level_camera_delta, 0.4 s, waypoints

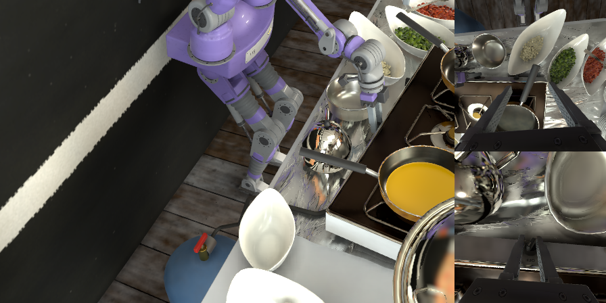R 300 1197 1216, 15 98 -9, 55 0 84, 24. L 426 938 1485, 0 100 0, 46 0 89, 80. Camera 2022, -8 72 69, 99 11 0

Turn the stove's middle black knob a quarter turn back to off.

R500501501500500500484 L500500500
